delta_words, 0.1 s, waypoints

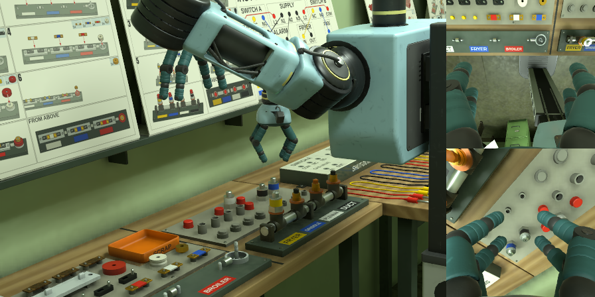R 103 453 1821, -4 100 0, -99 -4 -14, 38, tips 18 -27 131, 19 28 131, -19 27 131, -19 -27 131. L -67 209 1403, 0 100 0, 60 0 80, 112, tips 19 66 131, 19 -66 131, -19 -66 131, -19 66 131. Base. Camera 597, -1 23 97, 100 5 0

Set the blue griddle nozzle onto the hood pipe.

R left 7 down 3 away 94 tipaway 5 ccw 55 tipleft 3 open 1t500500500i500500500m500500500r500500500 L right 0 B500500500
